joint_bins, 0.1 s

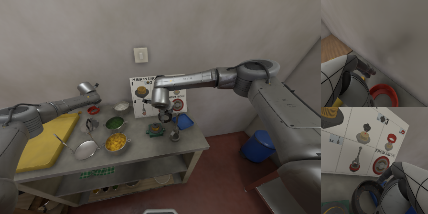R joints 92 36 -88 96 -120 87 -70, 621 -40 126, 0 1 -100, 89 -46 -1, 55, tips 11 3 134, 16 99 136, 7 48 68, -11 46 61. L joints 65 54 -78 61 49 -69 117, 810 537 65, 23 -5 -97, -20 -98 0, 101, tips 9 8 134, 26 -109 136, 6 -111 135, -11 -43 72. Torso joints 696. Base. Camera 142 0 604, 76 -2 -65, -2 -100 0

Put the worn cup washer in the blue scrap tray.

126 127 128 118 134 139 144 97 128 128 128 128 128 128 128 128 128 128 128 128 128 128 128 128 128 128 128 250 128 128 128 128 128 128 128 128 128 128 128 128 128 128 128 128
